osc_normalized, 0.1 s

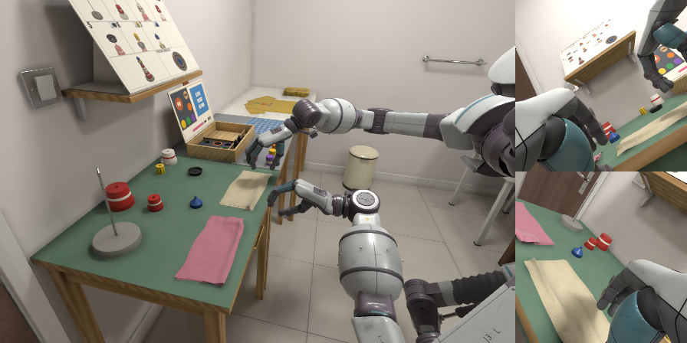R 793 -220 866, 21 4 -98, 86 47 21, 58, tips 21 19 153, 30 97 154, 6 97 154. L 695 -16 839, 75 0 -66, -66 0 -75, 30, tips 21 -33 154, 30 -83 154, 5 -83 155. Base. Camera 611 691 1359, 19 -85 -49, -97 -24 3

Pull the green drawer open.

[0.011, 0.018, 0.001, -0.015, 0.029, 0.109, 0.02, 0.000, 0.000, 0.000, 0.000, 0.000, 0.000, 0.000, 0.000, 0.000, -0.035, 0.019, -0.049, -0.002, -0.124, 0.009, 0.48, 0.000, 0.000, 0.000, 0.000, 0.000, 0.000, 0.000, 0.000, 0.000, 0.000, 0.000, 0.000]
